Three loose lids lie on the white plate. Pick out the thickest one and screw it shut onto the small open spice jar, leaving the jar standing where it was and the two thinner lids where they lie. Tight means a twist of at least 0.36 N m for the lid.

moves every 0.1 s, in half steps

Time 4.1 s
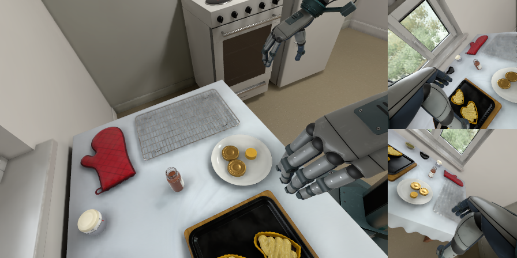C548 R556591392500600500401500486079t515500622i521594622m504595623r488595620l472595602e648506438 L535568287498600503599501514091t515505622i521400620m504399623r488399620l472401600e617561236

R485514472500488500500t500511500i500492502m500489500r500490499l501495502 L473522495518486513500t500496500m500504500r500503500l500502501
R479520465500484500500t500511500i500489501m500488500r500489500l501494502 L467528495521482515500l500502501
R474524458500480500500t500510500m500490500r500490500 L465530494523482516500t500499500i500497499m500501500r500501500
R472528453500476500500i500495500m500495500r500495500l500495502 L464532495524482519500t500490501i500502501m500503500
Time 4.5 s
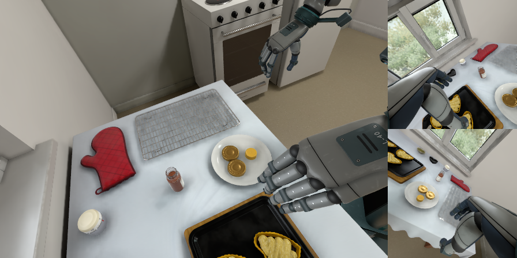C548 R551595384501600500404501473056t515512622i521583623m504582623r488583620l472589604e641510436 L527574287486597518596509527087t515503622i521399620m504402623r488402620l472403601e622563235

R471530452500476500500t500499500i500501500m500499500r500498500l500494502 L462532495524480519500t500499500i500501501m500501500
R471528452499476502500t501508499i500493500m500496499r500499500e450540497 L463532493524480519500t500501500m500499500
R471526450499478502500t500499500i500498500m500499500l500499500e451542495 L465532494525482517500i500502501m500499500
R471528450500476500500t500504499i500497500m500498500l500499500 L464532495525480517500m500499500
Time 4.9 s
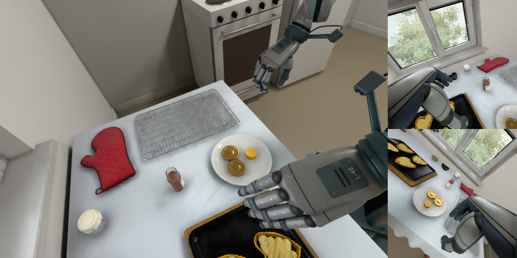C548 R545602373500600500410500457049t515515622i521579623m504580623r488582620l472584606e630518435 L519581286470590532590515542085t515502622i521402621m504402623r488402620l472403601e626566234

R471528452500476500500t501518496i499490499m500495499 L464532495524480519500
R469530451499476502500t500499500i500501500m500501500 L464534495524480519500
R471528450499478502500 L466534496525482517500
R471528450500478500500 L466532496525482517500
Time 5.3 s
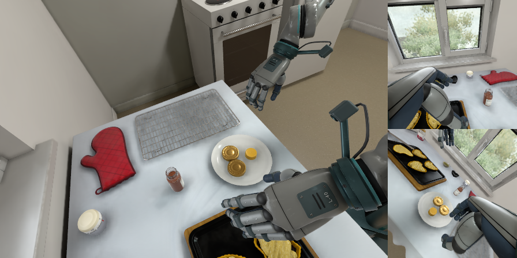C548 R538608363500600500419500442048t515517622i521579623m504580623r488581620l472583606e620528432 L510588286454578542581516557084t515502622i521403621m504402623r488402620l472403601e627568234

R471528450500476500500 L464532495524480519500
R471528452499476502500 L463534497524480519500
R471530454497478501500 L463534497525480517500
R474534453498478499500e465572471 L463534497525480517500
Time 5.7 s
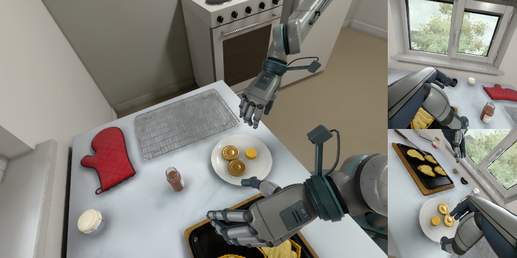C548 R532614352501600500430500428052t515514622i521581623m504581623r488581620l472583606e611541427 L502594286438563547569515571084t515502622i521403621m504402623r488402620l472403601e624569235

R473538455500476500500 L463534497525480517500
R475544461499476502500 L464534500525480517500
R479550465499476502500 L463534497525480517500
R484550474499480502500 L463534497525480517500
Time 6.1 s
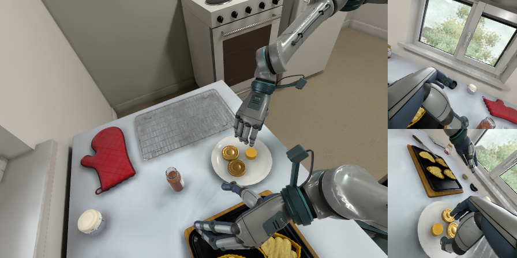C548 R527624344500600500444500417052t515514622i521581623m504581623r488581620l472583606e605556419 L493601285425546547557509582084t515502622i521403621m504402623r488402620l472403601e616569236

R489548481499484502500 L465534498524480519500
R493542487500490500500 L464534500522482518500
R496532494 L462534499520484514500
R497524496 L462530499515488510500
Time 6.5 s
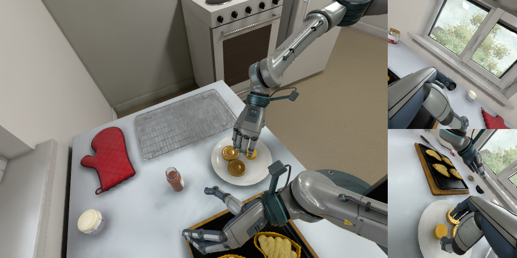C548 R526633342501600500449500414052t515514622i521581623m504581623r488581620l472583606e604565413 L485608285415529544546501589084t515502622i521403621m504402623r488402620l472403601e605566241

R498518499 L469524500
R500512500 L480516499
L492506498
L498500499
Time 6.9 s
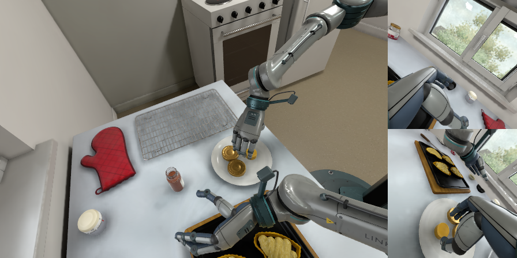C548 R526635342500600500449500414052t515514622i521581623m504581623r488581620l472583606e604566412 L481611285414528543545500589085t515502622i521403621m504402623r488402620l472403601e599565244

hold
hold
R502502501
R504506502
R504510500
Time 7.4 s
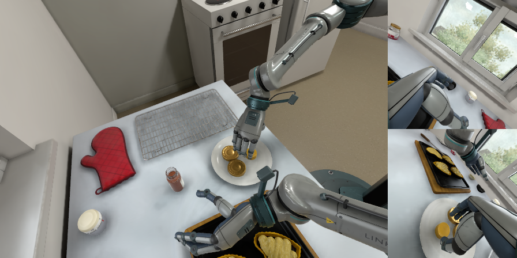C548 R526635342500600500449500414052t515514622i521581623m504581623r488581620l472583606e604566413 L481611285414528543545500589085t515502622i521403621m504402623r488402620l472403601e599565244

R504512500502500501500
R506512501
R505510503
R504510502
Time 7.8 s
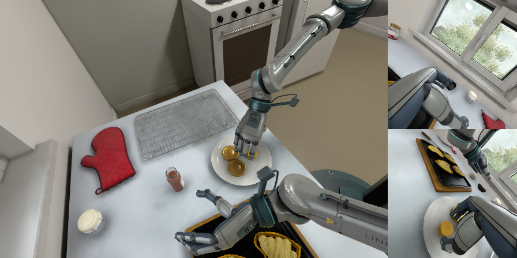C548 R527638342500600500449500414052t515514622i521581623m504581623r488581620l472583606e604566413 L481611285414528543545500589085t515502622i521403621m504402623r488402620l472403601e599565244

R503510499
R503510499
R500510500
R500510500
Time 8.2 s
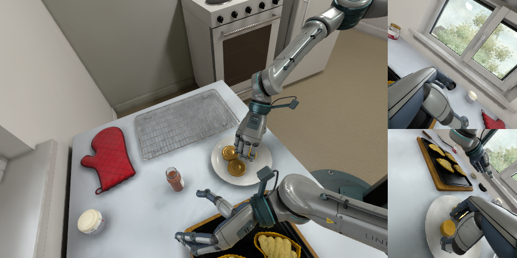C548 R528640342500600500449500414052t515514622i521581623m504581623r488581620l472583606e604567413 L481611285414528543545500589085t515502622i521403621m504402623r488402620l472403601e599565244

R500510500
R500512500
R500512500
R500510500
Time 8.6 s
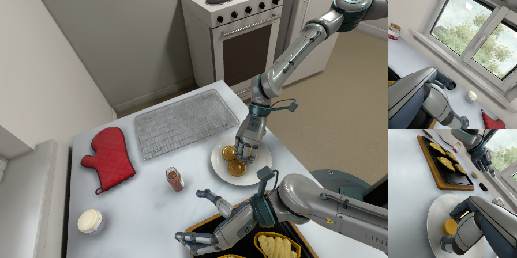C548 R528643342500600500449500414052t515514622i521581623m504581623r488581620l472583606e604569413 L481611285414528543545500589085t515502622i521403621m504402623r488402620l472403601e599565244

R500510500
R500510500
R500500500
hold
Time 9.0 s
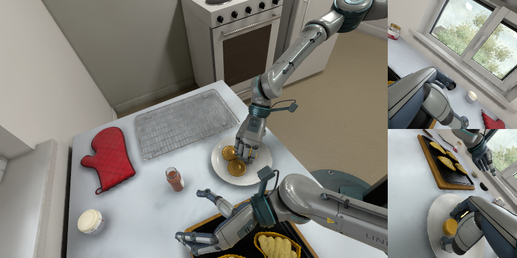C548 R528643342500600501449501414052t515514622i521581623m504581623r488581620l472583606e604569412 L481611285414528543545500589085t515502622i521403621m504402623r488402620l472403601e599565244

hold
hold
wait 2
R500498500t500504500i500496500m500495500r500495500l500502500
hold
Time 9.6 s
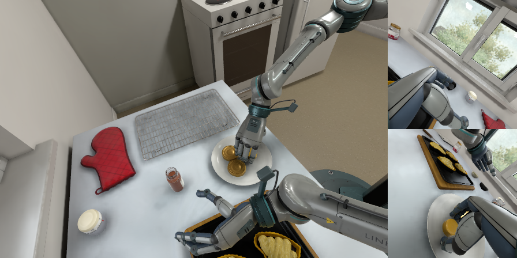C548 R528643342500600500449500414051t515515622i521580623m504580623r488581620l472584606e604569412 L481611285414528543545500589085t515502622i521403621m504402623r488402620l472403601e599565244

Rt500504500i500495500m500495500r500495500l500501500
R500498500i500495500m500495500r500495500l500497501
Ri500495500m500495500r500495500l500496501
Rt500501500i500494500m500495500r500494500l500496501
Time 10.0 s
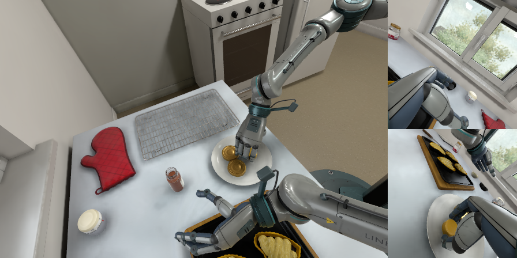C548 R528642342500600500449500414040t515518622i521574623m504573623r488574620l472583606e604569413 L481611285414528543545500589085t515502622i521403621m504402623r488402620l472403601e599565244

Rt500502500i500494500m500495500r500494500l500495501
Rt500504500i500494500m500495500r500494500
Ri500494500m500495500r500494500l500496501
R499498502t499500500i500494500m500500499r500494500l501494501
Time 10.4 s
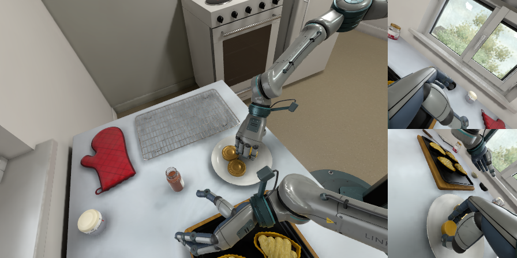C548 R528642342500600500449500414034t515519622i521567623m504569623r488567620l472578607e604569413 L481611285414528543545500589085t515502622i521403621m504402623r488402620l472403601e599565244

R499484502t500507499i500496499m500498499l501489501 L502504505
R500466504t501520495i499491498m500495498l500487500 L504508511
R499440515t503532489i499486496m500491497l500491500 L504512518
R496420530499502502500t502525493i499488497m500492498 L507516526
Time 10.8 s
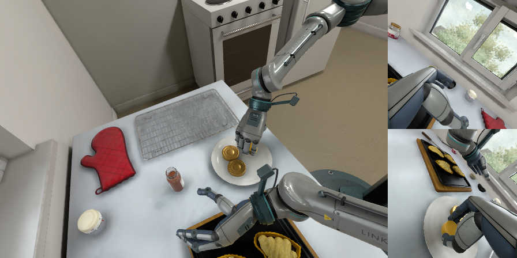C548 R528635343500600500449500414031t515522622i521566623m504569623r488563620l472565608e604564415 L482612287414528543545500589085t515502622i521403621m504402623r488402620l472403601e597565245

R493414546i500486496m501490497r500498500l500498500 L508522533
R490418560500502500500i500485496m501489497l500498500 L510526538
R486428572499502497500t502526492i499483496m501488497e514476543 L508528542
R484434581499502497500t503529489i499483495m501487496e516486544 L508528542
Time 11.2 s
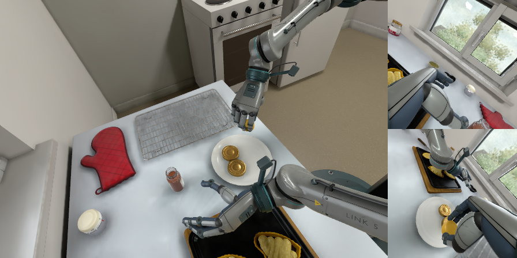C548 R525617356499600500447500415030t515522622i522565623m504569623r488561620l472562608e607555424 L484617295414528543545500589085t515502622i521403621m504402623r488402620l472403601e592564249

R481442587500502500500t503532487i498481494m501486495e516484539 L504528542
R482444589500502500500t503529489i499483495m501487495e514484534 L502528541
R483450592t501522493i499487497m500489496r500497499e515492532 L497530541
R483456592500502500500i499486497e512498529 L492528538
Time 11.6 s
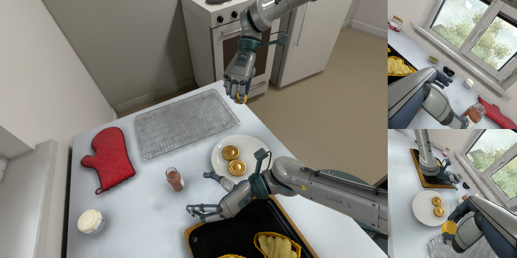C548 R522605375499600500446499416030t516523622i522566623m504569623r488561620l472562608e611552433 L484624304414527543545500589085t515502622i521403621m504402623r488402620l472403601e585565256

R481464596500504500500 L487522534
R480470597 L485518526
R482478589501502498500 L485512517
R484488581501502498500 L488508510
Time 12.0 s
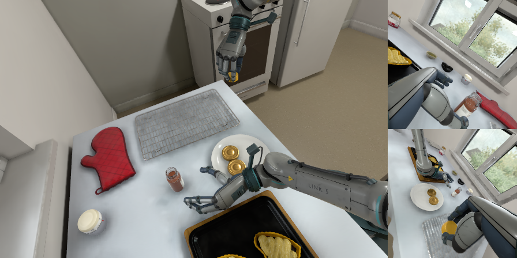C548 R518599396499600500445499417030t516523622i521566623m503569623r487560619l472562608e613552436 L481628310414527543545500589085t515502622i521403621m504402623r488402620l472403601e579566262

R487496561500502500500
R492500538 L497500501
R498500517
R500500504
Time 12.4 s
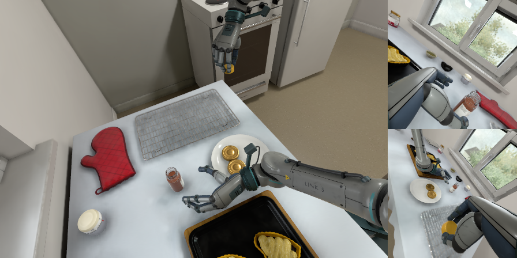C548 R516598405499600499444499417030t516523622i521565623m503569623r487560619l472562608e612553436 L481628311414528543545500589085t515502622i521403621m504402623r488402620l472403601e579566263

hold
hold
hold
L488506505t500496500i500505501m500505500r500504500l500507503
L474512512
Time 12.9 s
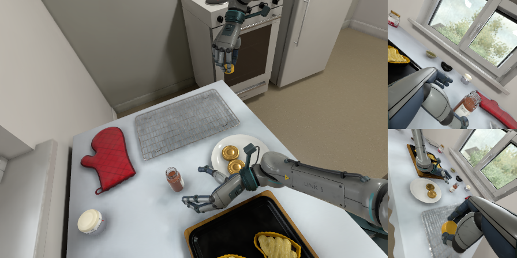C548 R516598405499600500444499417030t516523622i521565623m503569623r487560619l472562608e612553436 L480629311414527543545500589083t515502622i521404621m504403623r488402620l472404602e578566264

L462518519i500504501m500505500r500504500
L453520523t500496500i500505501m500505500r500504500l500502501
Rt499523493m502488496r500499500 L449520526r500504500
L450520524t500497500r500504500
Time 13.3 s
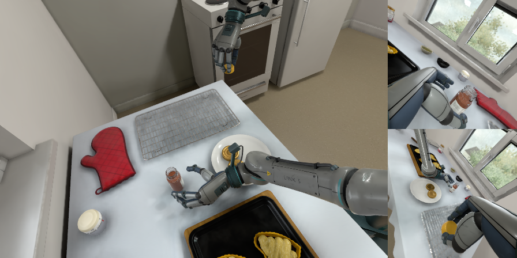C548 R516598405500600500444500417030t516522622i521565623m503569623r487560619l472562608e612553436 L470633316414527543545500589072t515497622i521410623m504410623r488408620l472410604e572569274

L459516520t500499500i500502500
L470510516t500491500i500505501m500503500
L485504508t500498500i500501500m500501500
Li500498500
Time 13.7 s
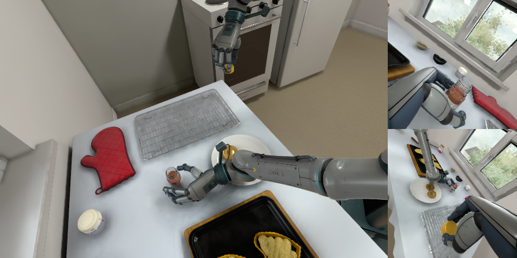C548 R516598405500600500444500417030t514522622i521565623m505569623r487560620l472562608e612553436 L463635319414527543545500589063t515491622i521414623m504412623r488410620l472410604e570572281

Rt502524492r500499500 Lt500503500m500499500
hold
Rt503526492i499486496m500488496 Lt500496500i500504500m500505500r500504500l500504501
Rt503527491i499485496r501500499 L500502500t500495500
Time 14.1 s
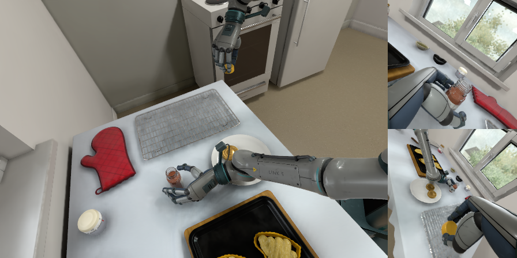C548 R516598405500600500444499417030t514522622i521565623m504569623r487561620l472562608e612553436 L463635319414528543545500589066t515493622i521412623m504412623r488411620l472411604e570572281

Lt500495500i500505500r500504500
L500502500i500505500m500505500r500504500l501500500
Rt502523493i499487497r500497499 Li500506500m500505500r500505500l500499500
Lt500499500i500506500m500505500
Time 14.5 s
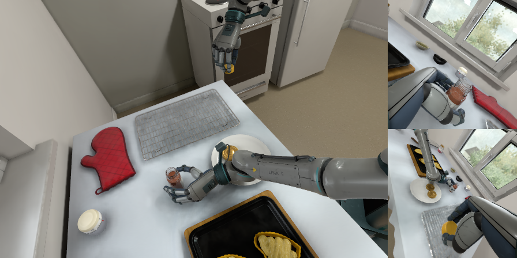C548 R516598405500600500444499417030t515522622i521565623m504569623r488561619l472562608e612553436 L463635319414528543545500589054t515488622i521419623m504419623r488416620l472413605e570572281

Lt500498500i500505500m500505500r500505500l500501500
Rr500499500 Lt500497500i500505500m500505500r500505500l500503501
Lt500496500i500505500m500505500r500505500
Lt500496500i500505500m500505500r500505500l500501500
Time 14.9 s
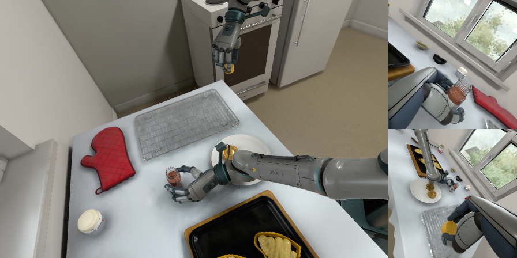C548 R516598405500600500444499417030t516522622i521565623m504569623r487560619l472562608e612553436 L463635319414528543545500589045t515485622i521425623m504425623r488422620l472415606e570572281

Li500505500m500505500r500505500l500503501
Lt500497500i500505500m500505500r500505500l500503501
Lt500497500i500505500m500505500r500506500l500501500
Lt500501500i500505500m500501500r500506500l500503501
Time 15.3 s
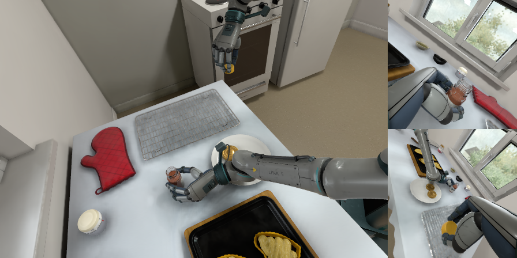C548 R516598405500600500444499417030t516522622i521565623m504569623r487560619l472562608e612553436 L463635319414528543545500589038t515483623i521430623m504430623r488428620l472418606e570572281

Lt500493498i500503499m500502499r500507500l500513501
Lt501482496i500506499m500504499l500516502
Lt502472492i500510498m500507498r500504499
Lt502472492i499512497m500507498r500505499
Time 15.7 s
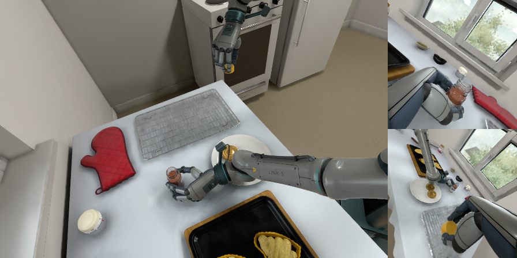C548 R516598405500600500444499417030t516522622i521565623m504569623r487560619l472562608e612553436 L463635319414528543545500589035t516481622i521431623m504431623r488431620l472432608e570572281

Lt501473492i499515497m500509497r500506498l500504500
L499498502i499516496
L504488509
L512474517t500473492r501504499e505488485
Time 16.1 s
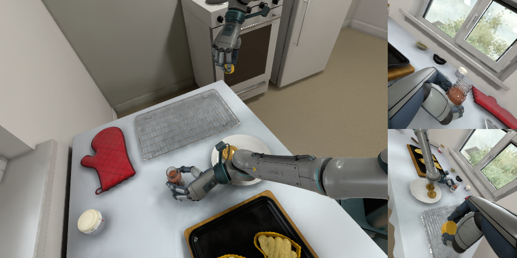C548 R516599405500600500444499417030t516522622i521565623m504569623r487560619l472562608e612553436 L463635320414528543545500589034t516481622i520432623m504432623r487432620l472436608e570572281

L520460532500506500500
L529452548499512502500
L537460561499522502500i500514497
L539478564499530502500
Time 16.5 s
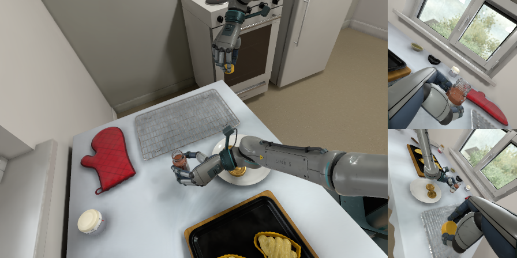C548 R516598405500600500444499417030t516522622i521565623m504569623r487560619l472562608e612553436 L470626329418528550552501585034t516481622i520432623m504432623r488432620l472436608e571567277

L541490570499534502500
L541496570499534502500
L543500571499536502500
L541500570499534502500
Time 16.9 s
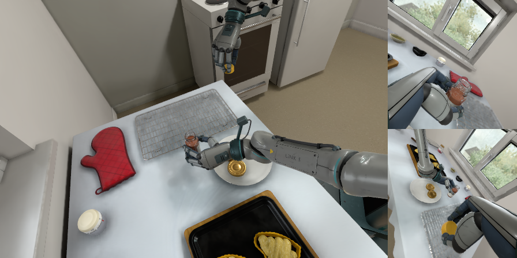C548 R516598405500600500444499417030t516522622i521565623m504569623r487560619l472562608e612553436 L479625345433527569572502569034t516481622i521432623m504432623r488432620l472436608e572566275

L542500573499534502500
R499500497 L540498572499534502500e500510500
R496500491 L540498572499534502500
R490502479 L539500569499534502500t499472492
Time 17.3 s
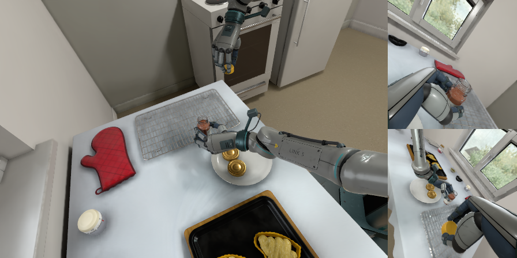C548 R516599404500600500444499417030t516522622i521565623m504569623r487560619l472562608e612554435 L489625361452527583587504549034t516481622i521432623m504432623r488432620l472436608e572567275

R485504468500502500500 L541500570499536502500
R482508464 L541500570499534502500
R481508462 L542498573499534502500
R482510464502502501500 L541500574499532502500
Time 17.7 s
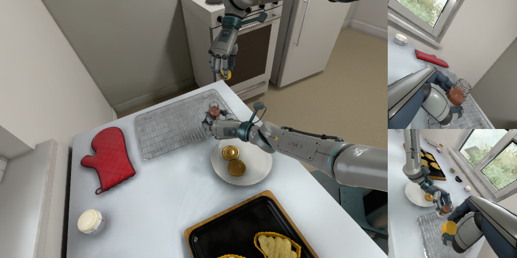C548 R512600397500600499443499418030t516522622i521565623m504569623r487560619l472562608e608554428 L499625377475527593597505525034t514481622i521432623m504432623r488431620l472436608e570567278

R486510470 L538500571500524500500
R489510477 L538500566500516500500
R493506487 L532498552500508500500
Rt500523493m501488495 L524500537
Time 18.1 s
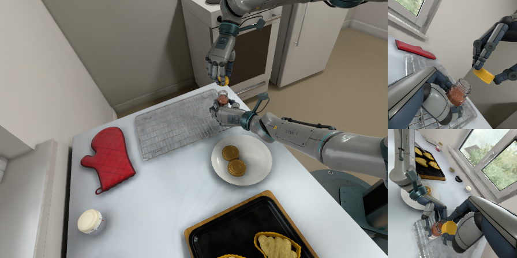C548 R510602392500600500442500418030t516522622i521565623m504569623r487560619l472562608e606556422 L508625391487527595599505512034t514481622i521432623m504432623r488431620l472436608e568568284

R500500500 L511498519
hold
hold
hold
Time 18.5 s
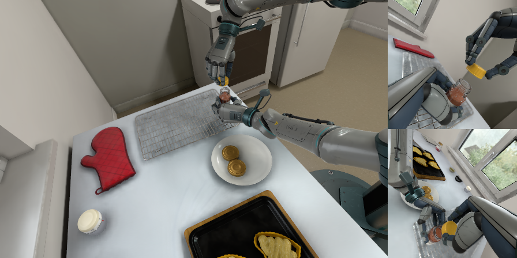C548 R510602392499600500442500418030t515522622i521565623m504568623r487560619l472562608e606556422 L509625394487527595599505512034t514481622i521432623m504432623r488431620l472436608e568568286

R504504497 Lt502473492
R507510495
R510514494499498497500t501525492m500487495r501500500
R510516494
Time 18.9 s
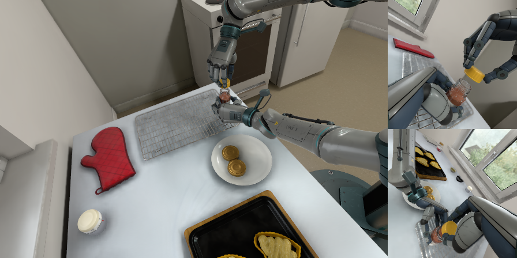C548 R511604391500600500443500418030t515522622i521565623m504568623r488560619l472562608e607556424 L509625394487527595599505512034t515481622i521432623m504432623r488431620l472436608e568568286

R506516492500498500500t502526491i499486496
R504514497500498500500
R503508499
hold
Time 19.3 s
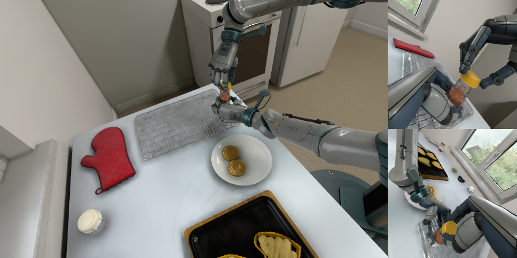C548 R512607390501600500444500417030t516522622i521565623m503568623r488560619l472562608e607557425 L509625394487527595599505512034t515481622i521432623m504432623r488431620l472436608e568568286

hold
hold
R497500501
R494502504
R494504504
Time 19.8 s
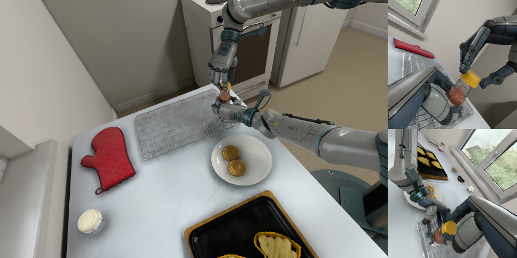C548 R511607391501600500444500417030t516522622i520565623m503568623r488561619l472562608e607557424 L509625394487527595599505512034t515481622i521432623m504432623r488431620l472436608e568568286

R496506503
R499508502
R500510500
R500512500
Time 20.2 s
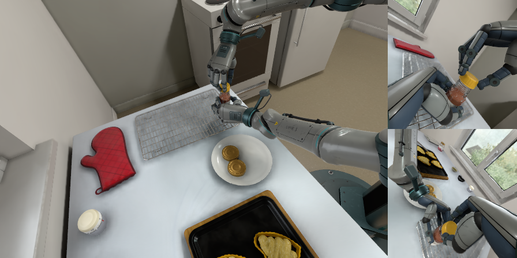C548 R511608391501600500444500417030t516522622i520565623m503568623r488561620l472562608e606558423 L509625394487527595599505512034t515481622i521432623m504432623r488431620l472436608e568568286

R500512500
R500512500t500526492r499499500
R500512500t500527491i500485496m502486495
R500514500t501530489i500483495m502485494r500498499
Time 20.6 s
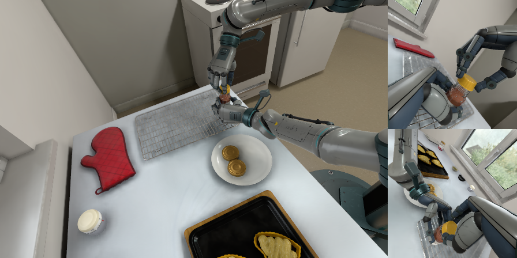C548 R511610391501600500444500417029t516522622i521565623m503568623r487561620l472562608e606559423 L509625393487527595599505512034t514481622i521433623m504431623r487431620l472436608e568568286

R500498500t501532488i500482495r500499500 L500498500
Lt505473492r500507498
Rr500498500
Ri498484495r500499500
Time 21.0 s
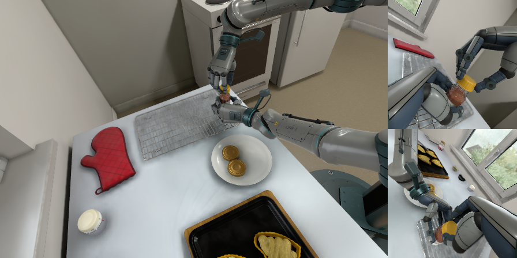C548 R511610391501600500444500417029t515522622i523563623m504568623r487561620l472562608e606559423 L509625394487527595599505512034t516481622i521432623m504432623r487432619l472436608e568568286

Lt501472492r501504499
Rr500501500
R502498501499500502500
R502498501497500505500
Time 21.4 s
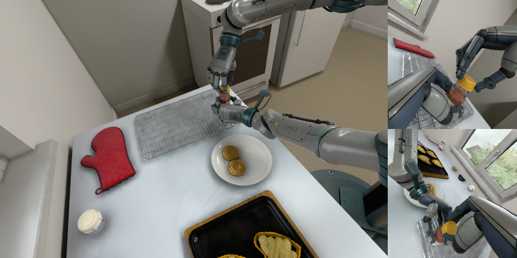C548 R511610391500600500444500417029t514522622i522563623m504569623r487561620l472562608e607559423 L509625393487527595599505512034t516481622i521432623m504432623r488432619l472436608e568568286

R504498502496500507500t503532488r500498499
R505500503496500507500
R504502502497500505500
R502504501t504533488r501497499
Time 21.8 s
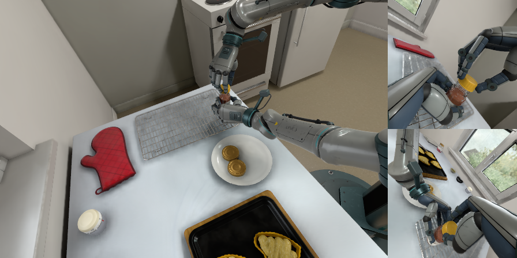C548 R511610391495600498444495417029t514522622i522563623m504569623r487561619l472562608e609558429 L509625394487527595599505512034t516481622i521432623m504432623r488432619l472436608e568568286

R500504500
R500506500
R500506500
R500504500
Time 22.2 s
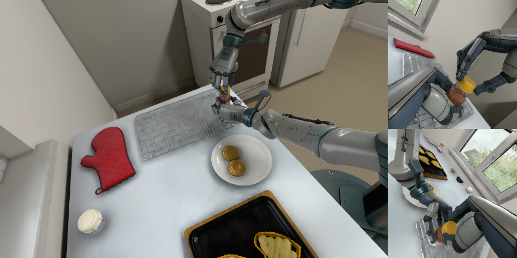C548 R511611391495600497444495417029t515522622i522564623m504568623r488560619l472562608e609559430 L509625394487527595599505512034t515481622i521432623m504432623r488432619l472436608e568568286

R500504500
R500504500
R500504500
R500506500
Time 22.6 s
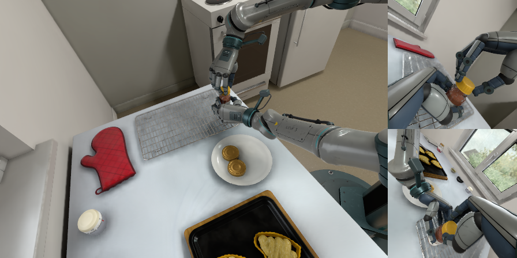C548 R511612391495600497444495417029t515522622i522564623m504569623r488560619l472562608e609559429 L509625394487527595599505512034t515482622i521433623m504432623r488432619l472436608e568568286

hold
R502506501
R502506501
R500508500
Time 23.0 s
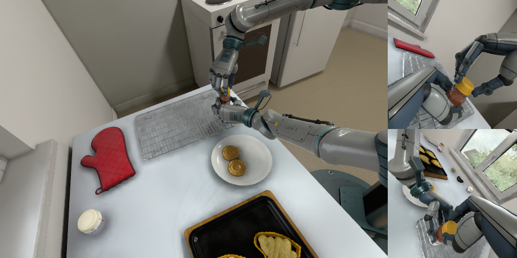C548 R511613391495600497444495417029t515522622i522564623m504568623r488560619l472562608e609560430 L509625393487527595599505512034t515481622i521433623m504432623r488431619l472436608e568568286

R500508500m500484493r500499500
R500500500 L500500500
R502498501
hold
